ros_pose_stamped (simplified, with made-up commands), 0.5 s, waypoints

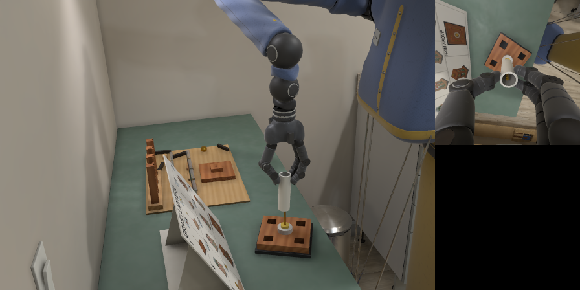R 476 150 215, 0 0 -100, -98 -20 0, 23, tips 0 -24 176, 15 21 178, -15 22 178. Base. Camera 707 1293 850, -4 -91 -41, -100 7 -6
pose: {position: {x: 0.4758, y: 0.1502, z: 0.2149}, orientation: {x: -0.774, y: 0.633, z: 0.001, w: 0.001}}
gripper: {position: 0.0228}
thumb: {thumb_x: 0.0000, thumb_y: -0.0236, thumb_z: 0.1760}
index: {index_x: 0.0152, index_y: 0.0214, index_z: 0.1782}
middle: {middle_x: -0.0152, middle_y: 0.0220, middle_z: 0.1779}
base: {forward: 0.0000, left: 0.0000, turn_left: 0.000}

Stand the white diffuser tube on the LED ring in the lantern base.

pose: {position: {x: 0.4743, y: 0.1501, z: 0.1678}, orientation: {x: -0.774, y: 0.633, z: 0.002, w: 0.005}}
gripper: {position: 0.0082}
thumb: {thumb_x: 0.0000, thumb_y: -0.0095, thumb_z: 0.1708}
index: {index_x: 0.0152, index_y: 0.0095, index_z: 0.1742}
middle: {middle_x: -0.0152, middle_y: 0.0119, middle_z: 0.1749}
base: {forward: 0.0002, left: -0.0001, turn_left: 0.000}
